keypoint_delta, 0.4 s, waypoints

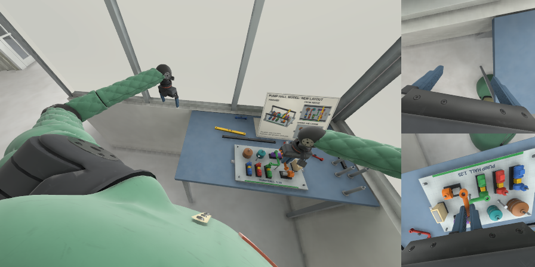R 434 629 318, -1 100 0, -99 -1 14, 9. L -208 583 733, 0 100 0, 86 0 -50, 110. Base. Camera 753, 0 78 62, 100 0 0

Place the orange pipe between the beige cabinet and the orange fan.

R558520499492499501510499499 L500500500500500500500500500
